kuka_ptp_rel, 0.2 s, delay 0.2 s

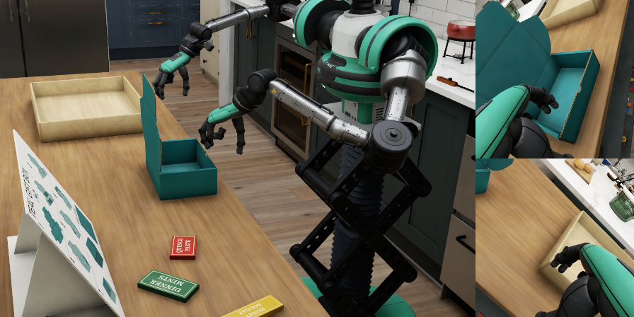R joints 26 94 -32 111 81 -42 14, 469 -400 974, 2 1 -100, 98 18 2, 69, tips 15 5 124, 24 89 125, 6 89 125, -10 40 66, -22 39 60. L joints 44 47 -40 118 61 -73 8, 461 106 979, -1 -2 -100, -72 70 -1, 70, tips 14 -4 124, 24 -89 125, 6 -90 125, -10 -40 66, -21 -39 60. Torso joints 294. Base. Camera 930 1478 1552, -32 -87 -39, -94 34 2

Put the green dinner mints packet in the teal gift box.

R: PTP_REL {A1 -0.14, A2 0.70, A3 -0.44, A4 -0.26, A5 1.01, A6 0.98, A7 -0.68}
R: GRIP(69.5)
L: PTP_REL {A1 0.31, A2 -0.41, A3 -0.32, A4 0.22, A5 -0.52, A6 -0.42, A7 0.53}
SET_base({forward 19.2, left 33.2, turn_left -0.08})
